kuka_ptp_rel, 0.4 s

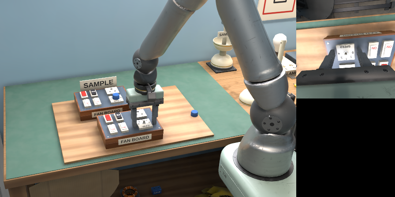R joints 36 21 -15 128 10 32 31, 297 -294 866, 1 0 -100, 100 0 1, 57. Torso joints 485. Base. Camera 618 704 1578, -27 -82 -51, -95 31 2

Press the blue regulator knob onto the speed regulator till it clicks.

PTP_REL {A1 2.21, A2 -4.98, A3 -1.78, A4 0.76, A5 -2.21, A6 4.13, A7 -4.08}
GRIP(41.7)
